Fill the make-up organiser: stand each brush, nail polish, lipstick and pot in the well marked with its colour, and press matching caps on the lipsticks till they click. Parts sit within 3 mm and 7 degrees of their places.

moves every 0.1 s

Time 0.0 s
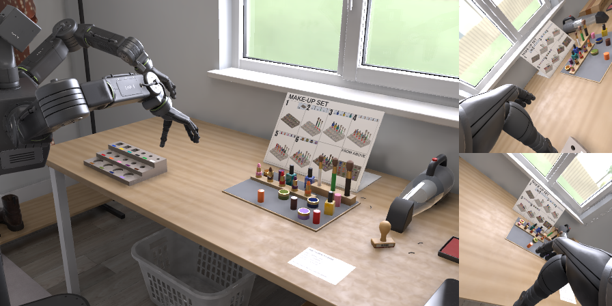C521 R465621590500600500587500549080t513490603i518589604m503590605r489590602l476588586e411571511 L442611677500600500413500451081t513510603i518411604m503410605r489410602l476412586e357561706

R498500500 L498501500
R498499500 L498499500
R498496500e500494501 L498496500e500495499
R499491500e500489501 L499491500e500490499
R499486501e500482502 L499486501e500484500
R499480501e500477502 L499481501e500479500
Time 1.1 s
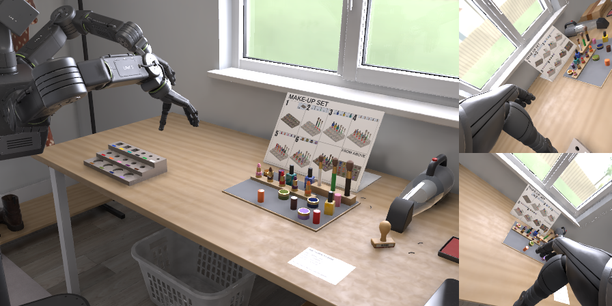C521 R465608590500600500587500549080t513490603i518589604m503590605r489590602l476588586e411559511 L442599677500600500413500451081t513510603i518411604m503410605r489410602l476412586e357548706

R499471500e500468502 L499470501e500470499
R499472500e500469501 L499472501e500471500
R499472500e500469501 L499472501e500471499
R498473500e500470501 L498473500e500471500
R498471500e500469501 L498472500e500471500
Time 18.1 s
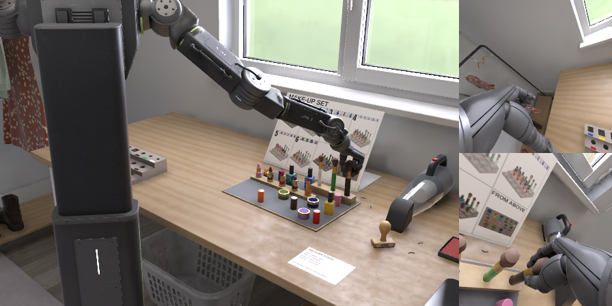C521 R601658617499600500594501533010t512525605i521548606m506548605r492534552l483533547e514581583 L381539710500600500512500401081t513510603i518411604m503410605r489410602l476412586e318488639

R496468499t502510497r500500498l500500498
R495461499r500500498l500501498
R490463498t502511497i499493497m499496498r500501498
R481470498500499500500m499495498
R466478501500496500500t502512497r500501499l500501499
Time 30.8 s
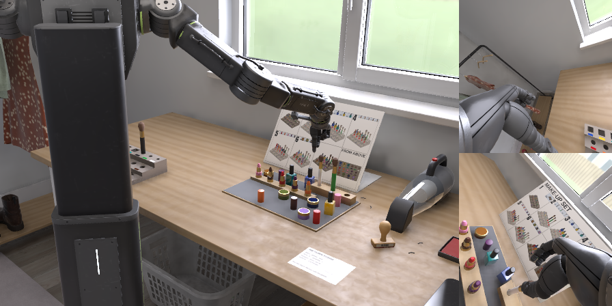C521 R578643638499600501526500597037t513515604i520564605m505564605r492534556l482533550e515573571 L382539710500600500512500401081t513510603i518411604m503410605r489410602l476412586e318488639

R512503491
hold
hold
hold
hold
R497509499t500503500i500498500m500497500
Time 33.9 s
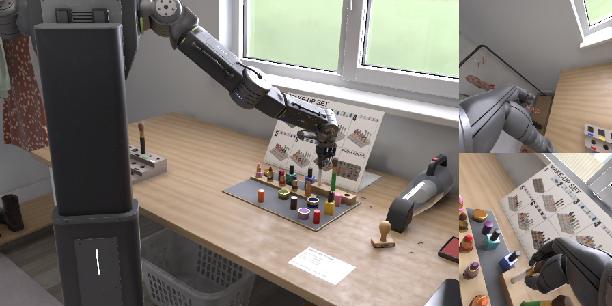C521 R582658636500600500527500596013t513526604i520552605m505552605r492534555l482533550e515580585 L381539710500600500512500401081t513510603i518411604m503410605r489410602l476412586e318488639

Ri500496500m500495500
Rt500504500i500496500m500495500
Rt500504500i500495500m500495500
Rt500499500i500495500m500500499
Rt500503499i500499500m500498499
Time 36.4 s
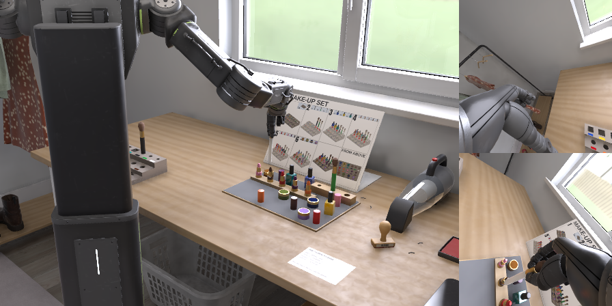C521 R540635649501600499501501600004t513530604i519548605m505546606r492535547l482535543e507574559 L381539710500600500512500401081t513510603i518411604m503410605r489410602l476412586e319488639

R424494523501481501500
R424496523500481501500
R424497524500480501500
R424499524500480501500
R424500524500480501500
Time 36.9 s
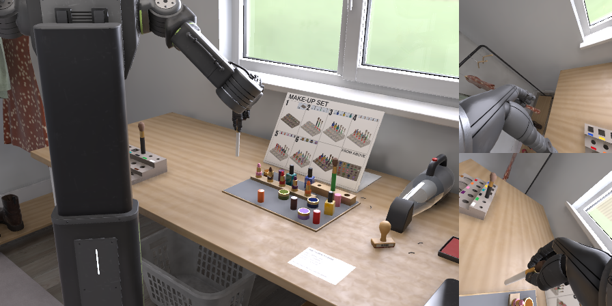C521 R509633660500600500474501597004t513530604i519548605m505546606r492535547l482535543e507577562 L381539710500600500512500401081t513510603i518411604m503410605r489410602l476412586e319488639

R424502524500481500500e514514543
R424503524500481500500
R424505523501481500500
R425506523501482501500
R425508523500483501500
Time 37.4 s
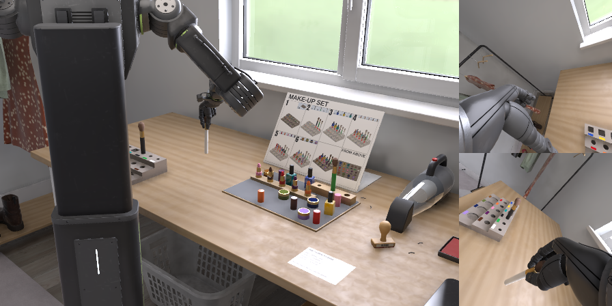C521 R480634670501600500452500588004t513530604i519548605m505546606r492535547l482535543e509584576 L381539710500600500512500401081t513510603i518411604m503410605r489410602l476412586e319488639

R425510523500483501500
R425512524500484500500
R425513523501485500500e471532556
R428515522500487500500e465531552
R432516520501489500500
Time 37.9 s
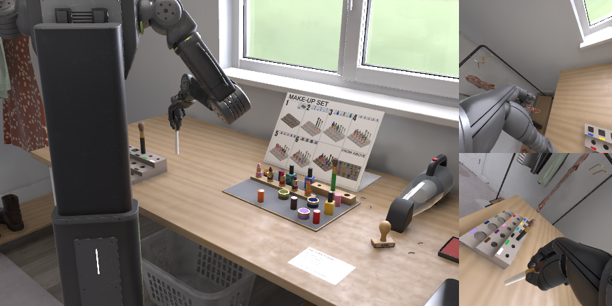C521 R455638678500600500437500577004t513530604i519548605m505546606r492535547l482535543e500596593 L381539710500600500512500401081t513510603i518411604m503410605r489410602l476412586e319488639

R441517517500492500500
R452517513
R468513507
hold
R493503500501499500500
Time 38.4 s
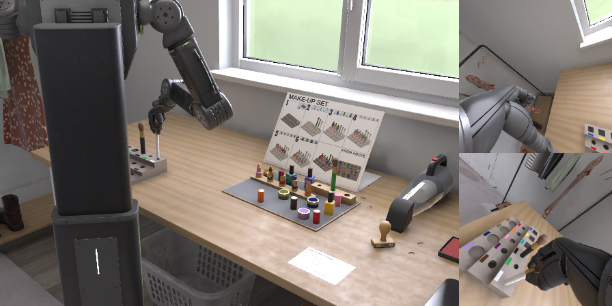C521 R436644684500600499430501572004t513530604i519548605m505546606r492535547l482535543e489602602 L381539710500600500512500401081t513510603i518411604m503410605r489410602l476412586e319488639

R497501499
hold
hold
hold
hold
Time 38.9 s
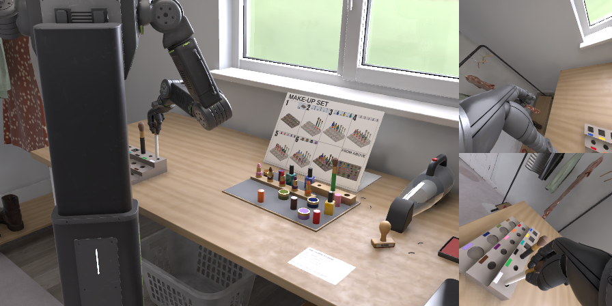C521 R435644685500600500430500572004t513530604i519548605m505546606r492535547l482535543e489603603 L381539710500600500512500401081t513510603i518411604m503410605r489410602l476412586e319488639

R499501498
R499502498
hold
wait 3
R499501498501500500500
R500501499503500499500
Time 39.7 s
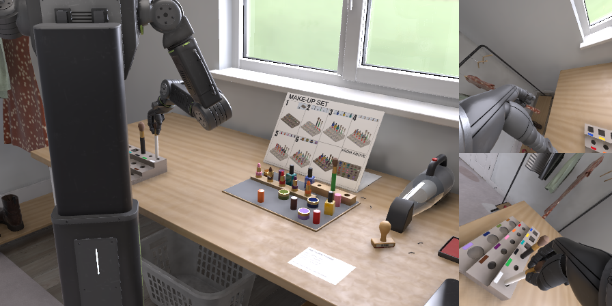C521 R435645684500600500430500572004t513530604i519548605m505546606r492535547l482535543e489603602 L381539710500600500512500401081t513510603i518411604m503410605r489410602l476412586e319488639

R500502499504500499500
R500503499
R499505499
R499506498
R499507498
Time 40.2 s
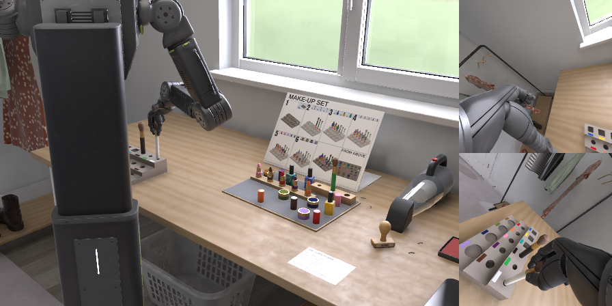C521 R436646685501600504430498572004t513530604i519548605m505546606r492535547l482535543e489603601 L381539710500600500512500401081t513510603i518411604m503410605r489410602l476412586e319488639

R499507498
R499507498
R499507498
R499507498
R499507498
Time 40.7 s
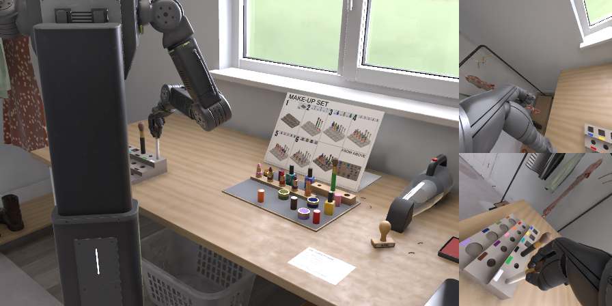C521 R436648685501600503430498572004t513530604i519548605m505546606r492535547l482535543e488603601 L381539710500600500512500401081t513510603i518411604m503410605r489410602l476412586e319488639

R498506498
R498506498
R498507498
R499507498
R499506498
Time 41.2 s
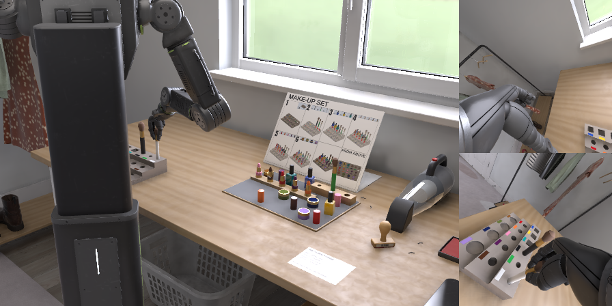C521 R436651685501600504430498572004t513530604i519548605m505546606r492535547l482535543e488603601 L381539710500600500512500401081t513510603i518411604m503410605r489410602l476412586e319488639

R499504499
Rm499494497r499501499
hold
hold
R499501498t500507498i500496499m500496498
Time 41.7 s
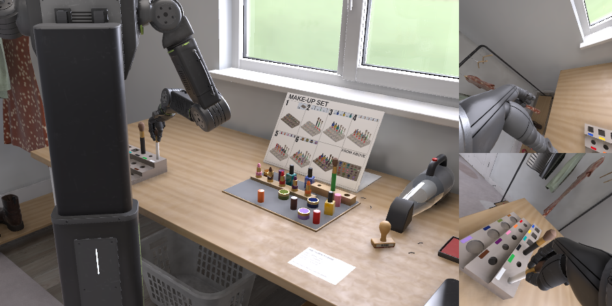C521 R436652685501600504430498572004t513530604i519548605m505546605r491536547l482535543e488603601 L381539710500600500512500401081t513510603i518411604m503410605r489410602l476412586e319488639

R499502498t500502499i500499499m500499499
Rt500499500i500501500m500501500
Rt500499500i499502500m500501500
Rt500498500i500502500m500502500
Rt500498500i500503500m500503500
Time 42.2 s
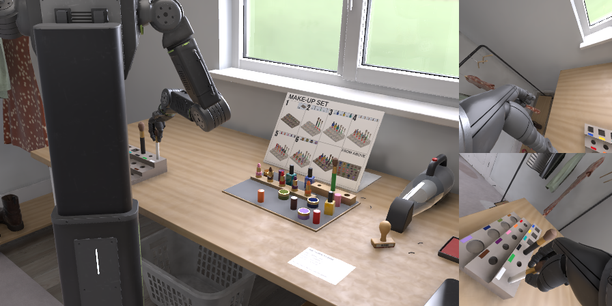C521 R436652685501600504430498572008t513528604i519550605m505547605r491536547l482535543e488603601 L381539710500600500512500401081t513510603i518411604m503410605r489410602l476412586e319488639

Rt500495500i500505500m500508500r500500501l500500501
Rt500490500i500510500m500512500r501498503
Rt500492500r500498505l501498504
Rr500499503l500499503
Rr500500502l501499505
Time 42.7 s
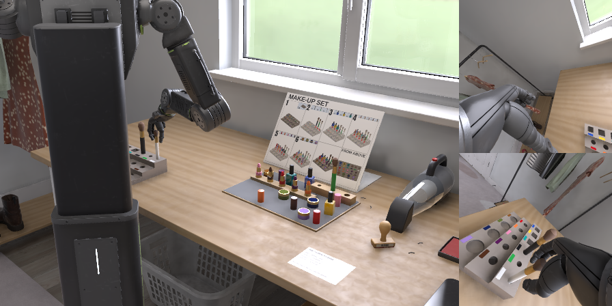C521 R436652685501600504430498572028t513519604i520560605m505560605r492534551l482533546e488603601 L381539710500600500512500401081t513510603i518411604m503410605r489410602l476412586e319488639

Rm501501500r500500502
Rl501499503
Rr500500502
Rr500500502
hold
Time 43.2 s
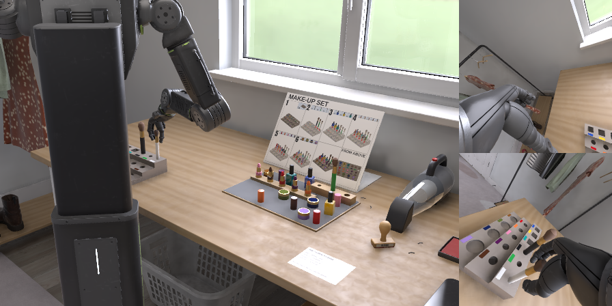C521 R436652685501600504430498572030t512518604i520560605m506561605r492534554l482533550e488603601 L381539710500600500512500401081t513510603i518411604m503410605r489410602l476412586e319488639

Rr500500502
R498499498t500499500i500501500m500501500
R498490498
R498479498
R499467498
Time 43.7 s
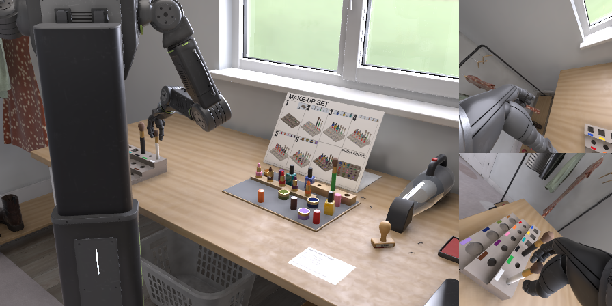C521 R435649685501600504430498572031t512517604i520561605m506562605r492534556l482533550e488603601 L381539710500600500512500401081t513510603i518411604m503410605r489410602l476412586e319488639

R501459497500500500500
R510457493500503500500
R522459487500506500500e520490496
R538468479500510500500e527485481
R552476473499513500500e531480468
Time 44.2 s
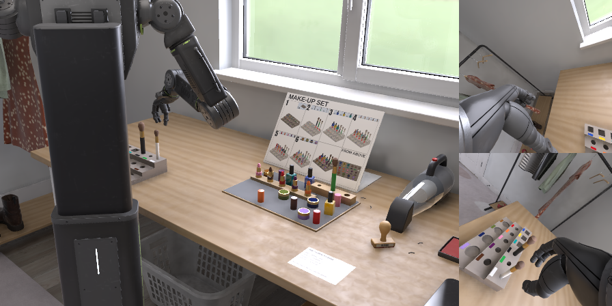C521 R441634682500600504434497575031t512517604i520561605m506562605r492534556l482533550e494600598 L381539710500600500512500401081t513510603i518411604m503410605r489410602l476412586e319488639

R562485468499516500500
R568492467499519500500
R569498466499521500500
R571503467499522499500
R571506467499523499500e507476453
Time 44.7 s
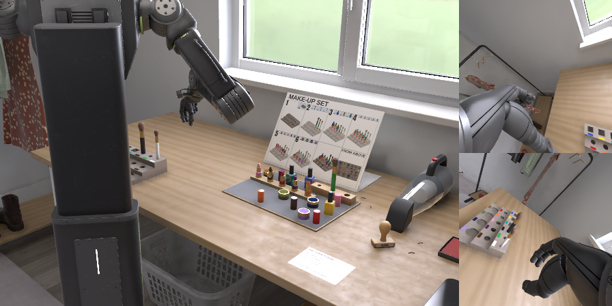C521 R469631669500600502457498590031t512517604i520561605m506562605r492534556l482533550e503590577 L382539710500600500512500401081t513510603i518411604m503410605r489410602l476412586e319488639

R571507467499524499500
R571508467499525499500
R572509468500526499500
R572510468500527499500
R572510469500527499500
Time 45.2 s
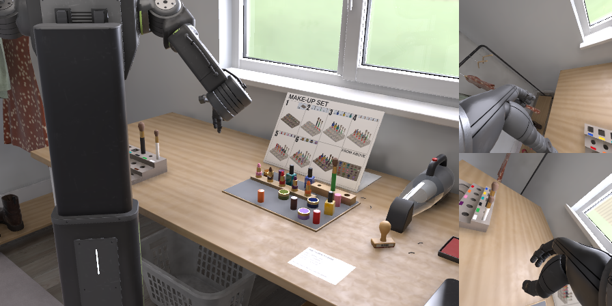C521 R494633659500600502485498599031t512517604i520561605m506562605r492534556l482533550e500581559 L381539710500600500512500401081t513510603i518411604m503410605r489410602l476412586e319488639

R571510469499527499500
R570510470499527499500
R571511470499527499500
R571511471500527500500
R572511471500527500500
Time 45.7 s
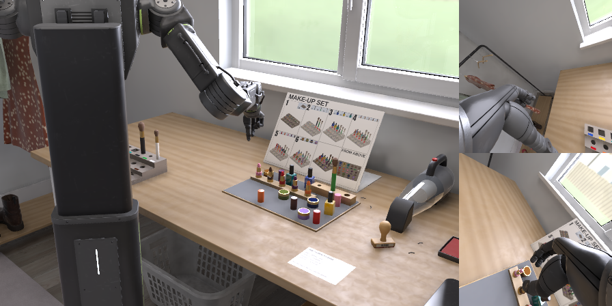C521 R524637648500600500523499597031t512517604i520561605m506562605r492534556l482533550e496578552 L381539710500600500512500401081t513510603i518411604m503410605r489410602l476412586e319488639

R573510471500527500500
R573510471500526499500
R574509472500525499500
R574508473500524499500
R574508473500524500500
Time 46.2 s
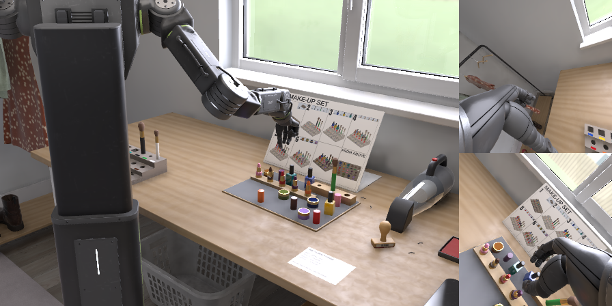C521 R552640638500600500553500585031t512517604i520561605m506562605r492534556l482533550e498579554 L381539710500600500512500401081t513510603i518411604m503410605r489410602l476412586e319488639

R574507474500523500500
R575506474500522499500
R573505476499519499500
R569504478499517499500
R560503481500513499500
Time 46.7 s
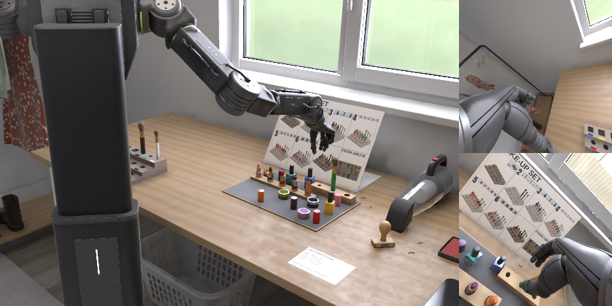C521 R580643629499600500573501568031t512517604i520561605m506562605r492534556l482533550e506579562 L382539710500600500512500401081t513510603i518411604m503410605r489410602l476412586e318488639

R549502484500509499500
R532501489500506499500
hold
R506501496
hold
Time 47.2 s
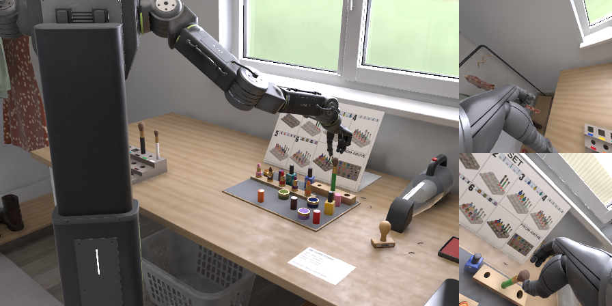C521 R591643627499600500577500563031t512517604i520561605m506562605r492534556l482533550e512577569 L381539710500600500512500401081t513510603i518411604m503410605r489410602l476412586e318488639

hold
hold
R498510498
R498521499
R497531499
R497536499
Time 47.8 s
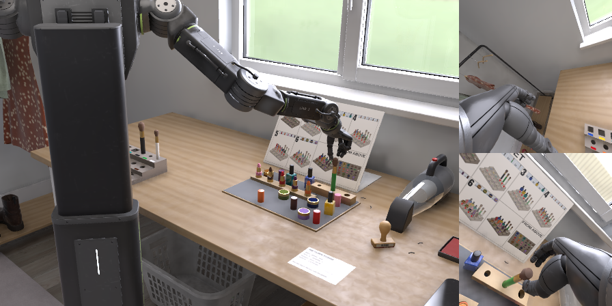C521 R591647626500600500578500563031t512517604i520561605m506562605r492534556l482533550e512579572 L381539710500600500512500401081t513510603i518411604m503410605r489410602l476412586e318488639

R496534499500499499500
R496528499
R496518499
hold
hold
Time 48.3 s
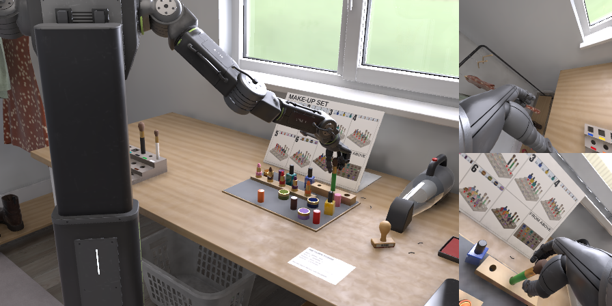C521 R591658626500600500577500564031t512517604i520561605m506562605r492534556l482533550e511583579 L381539710500600500512500401081t513510603i518411604m503410605r489410602l476412586e318488639

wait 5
R497498500
hold
hold
hold
R496500499t500503500i500498500m500497500
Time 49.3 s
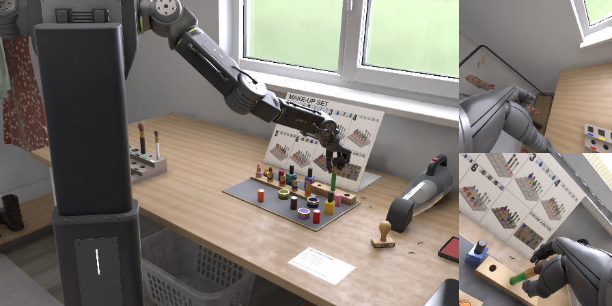C521 R591658627500600500577500564031t512517604i520561605m506562605r492534556l482533550e511583579 L381539710500600500512500401081t513510603i518411604m503410605r489410602l476412586e318488639

Rt500505500i500496500m500495500
Rt500505500i500496500m500495500
Rt500504500i500496500m500495500
Rt500504500i500496500m500495500
Rt500504500i500496500m500495500
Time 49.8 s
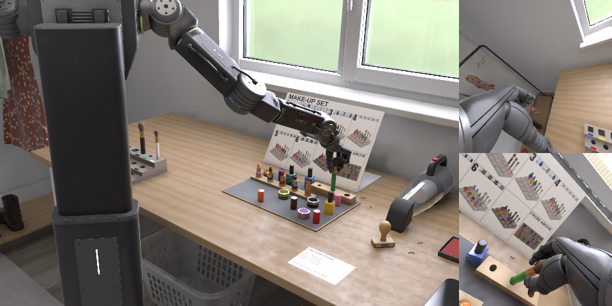C521 R591658627500600500577500564018t513524604i520555605m506554605r492534556l482533550e511583579 L381539710500600500512500401081t513510603i518411604m503410605r489410602l476412586e318488639

Rt500504500i500496500m500495500
Rt500504500i500496500m500495500
Rt500504500i500495500m500494500
Rt500499500i500495500m500498500
Rt500499500i500495500m500500499
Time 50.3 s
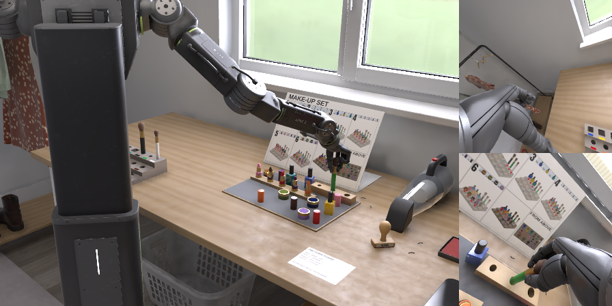C521 R591658627500600500577500564010t513526605i520548605m506549606r492534556l482533550e511583579 L381539710500600500512500401081t513510603i518411604m503410605r489410602l476412586e318488639

Ri500495500
Rt500502499i500497500m500498499
Rt501508498i499499499m499496499r500500499
Rt501509498i499499499r500500497l500500498
Rt501509498i499498499
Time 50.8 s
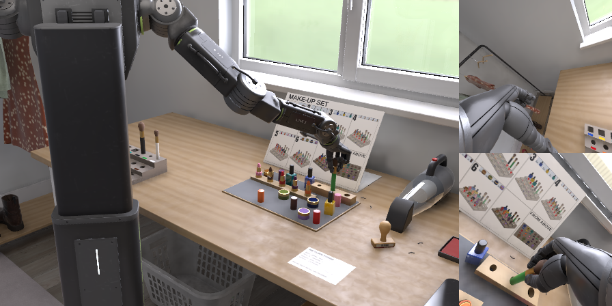C521 R591658627500600500577500564008t513527604i520548606m505548605r492534554l482533549e511583579 L381539710500600500512500401081t513510603i518411604m503410605r489410602l476412586e318488639

R496498499i499496498m500496498
R496490499t500507498r500500498l501500498
R497480499r500500498
R498470499
R497464499r500500498l500501498
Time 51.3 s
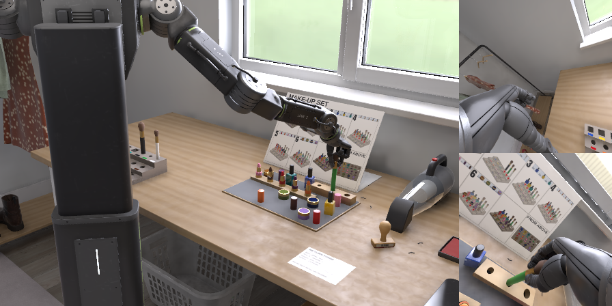C521 R591653627501600500577500564008t513527604i519547605m505548605r492534551l483533546e511581576 L381539710500600500512500401081t513510603i518411604m503410605r489410602l476412586e318488639

R488466503500499500500
R476471510t500509498r500501498
R461477518500497500500t500510497i500496499m500495498r500501498l500501499
R450480526500495500500t500511497i499495499l500501499
R442482531500492501500r500501498l500501499
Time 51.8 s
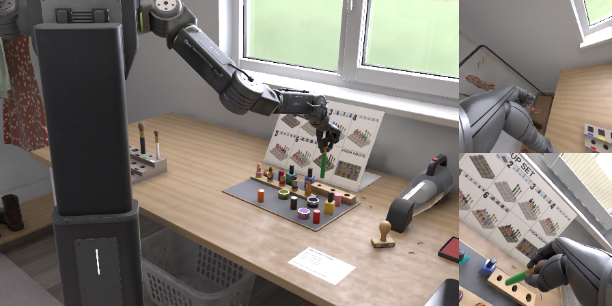C521 R583643631501600499575500566007t513527604i520547605m506548605r492535549l482534544e508579566 L381539710500600500512500401081t513510603i518411604m503410605r489410602l476412586e318488639

R438483535501491501500i499495498m499494498l500501499
R435485536501490501500
R434486537501489501500
R434488538500488501500
R434489538500487501500
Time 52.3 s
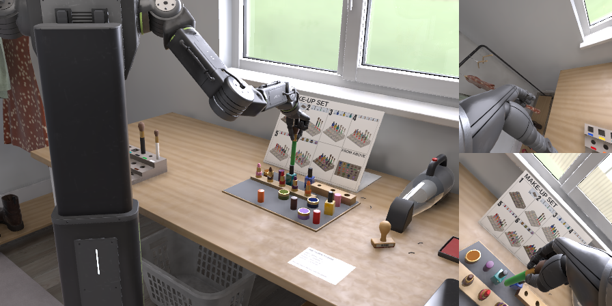C521 R557636647501600500565500576007t512527604i520546605m505548606r492535547l482535543e502582562 L381539710500600500512500401081t513510603i518411604m503410605r489410602l476412586e319488639

R433490538500487501500
R433492538501486501500
R432493538501486501500
R432494537500486501500
R432495537500486501500
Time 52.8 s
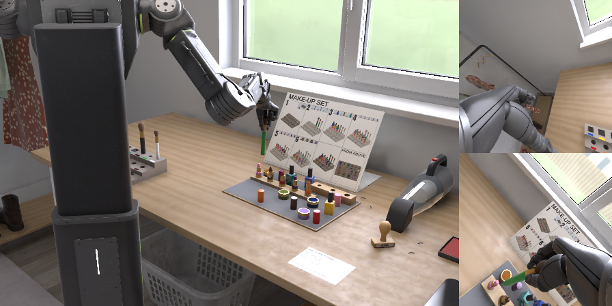C521 R532633662501600500551500586007t512527604i520546605m505548606r492535547l482535543e499587565 L381539710500600500512500401081t513510603i518411604m503410605r489410602l476412586e319488639

R432496536500485501500
R432497535500485501500m500494497r499501499
R432498535500485501500
R431499534500485501500
R430500533500485501500
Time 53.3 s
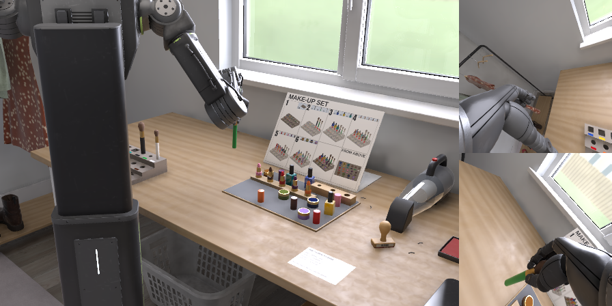C521 R506632676500600499534500594007t512527604i520546605m505548605r491536547l482535543e498593575 L381539710500600500512500401081t513510603i518411604m503410605r489410602l476412586e319488639

R430501531500486500500
R429502530501486500500
R429504528501486500500
R428505526500486501500
R427507524500486501500
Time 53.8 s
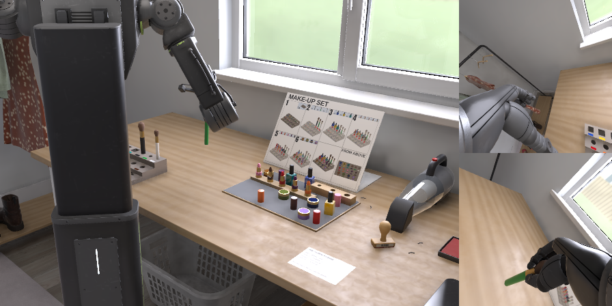C521 R480633688501600500517500599007t512527604i520546605m505548605r491536547l482535543e494599588 L381539710500600500512500401081t513510603i518411604m503410605r489410602l476412586e319488639

R426508522500487501500
R426510518500488501500
R425512515500488500500
R424514510501489500500
R425515505501489500500m500493496
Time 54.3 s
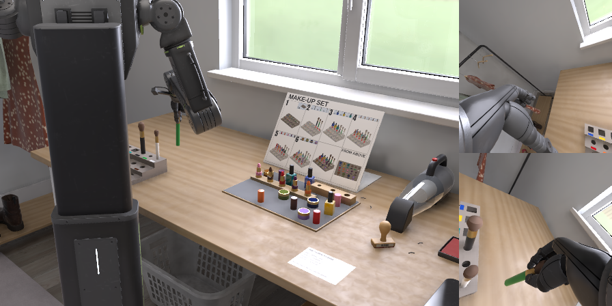C521 R452637695501600500501500600007t512527604i520546605m505548605r491536547l482535543e482605601 L381539710500600500512500401081t513510603i518411604m503410605r489410602l476412586e319488639

R428517499501491501500
R433518494500492501500
R444519490
R456518488500497500500e485502509
R472513489e495500509
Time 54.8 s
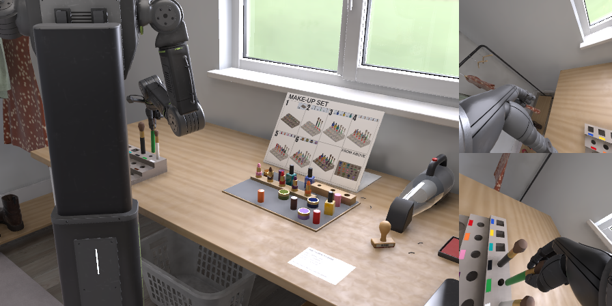C521 R429644693500600500493500600007t512527605i520546605m505547605r491536547l482535543e469609603 L381539710500600500512500401081t513510603i518411604m503410605r489410602l476412586e319488639

R485508493t500509497i499497499m500494497
Rt501510497i499496499
Rt500507498i499498499m500495498
Rr500500501
hold
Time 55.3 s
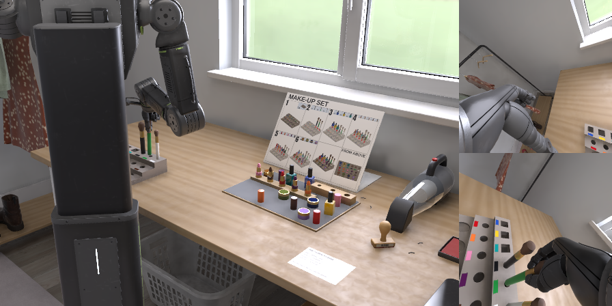C521 R427645692500600500493500600008t512527605i520547605m506548605r491536547l482535543e468609603 L381539710500600500512500401081t513510603i518411604m503410605r489410602l476412586e319488639

hold
hold
R499501498
hold
R499501497
hold
R499501498
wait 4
R499501499500499498500
R499502500
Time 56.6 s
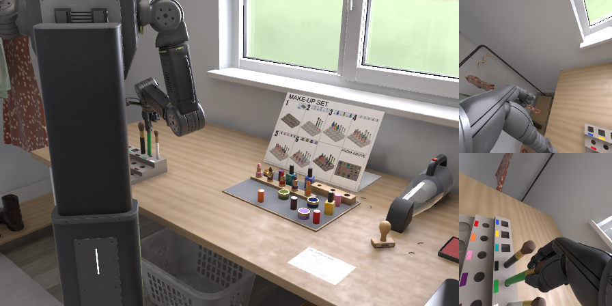C521 R427645692500600500493500600008t512527605i519547605m506548605r491536548l482535543e469609603 L381539710500600500512500401081t513510603i518411604m503410605r489410602l476412586e319488639

R499503500501500498500
R499504499
R499505499500500499500
R499506498
R499507498
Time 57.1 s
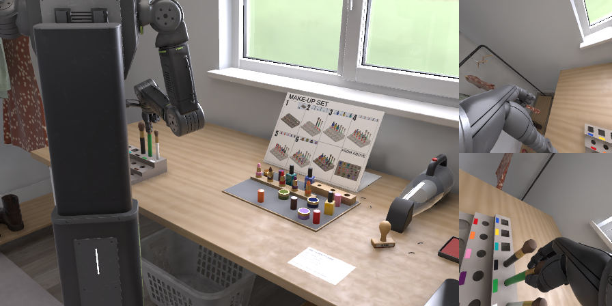C521 R427646692502600500493500600008t512527605i519547605m506548605r491536548l482535543e468609604 L381539710500600500512500401081t513510603i518411604m503410605r489410602l476412586e319488639

R499507498
R499507498
R499507499
R499507499
R499507499
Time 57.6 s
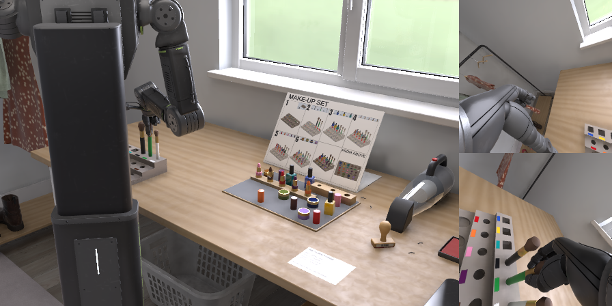C521 R427649692502600500492501600008t512527605i519547605m506548605r491536548l482535543e468609603 L381539710500600500512500401081t513510603i518411604m503410605r489410602l476412586e319488639

R499507498
R499507498
R499507498
R499506498
hold
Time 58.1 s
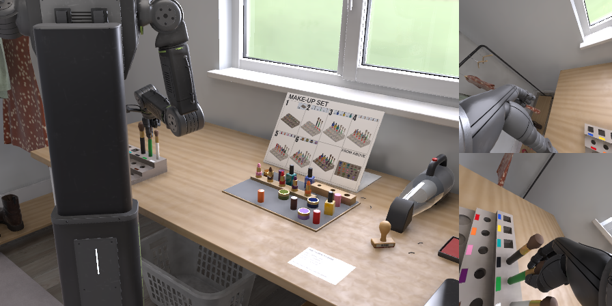C521 R427651692502600500492501600008t512527605i519547605m506548605r491536548l482535543e468609603 L381539710500600500512500401081t513510603i518411604m503410605r489410602l476412586e319488639

hold
hold
hold
Rt500504499i500499500m500497499
R499502499t500499500i500499500m500499500
Ri500501500m500501500
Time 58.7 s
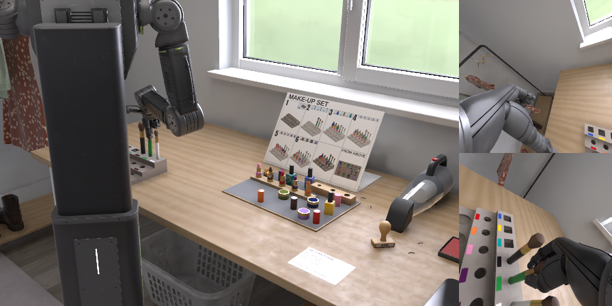C521 R427652692502600500492500600009t512525605i520547605m506548606r491536548l482535543e468609603 L381539710500600500512500401081t513510603i518411604m503410605r489410602l476412586e319488639

Rt500499500i500502500m500502500
Rt500498500i500503500m500503500
Rt500497500i500503500m500503500
Rt500492500i500510500m500510500r500500501l500499502
Rt500492500i500512500m500511500r500498505l500499503
Rt500495500r500499503l500498504
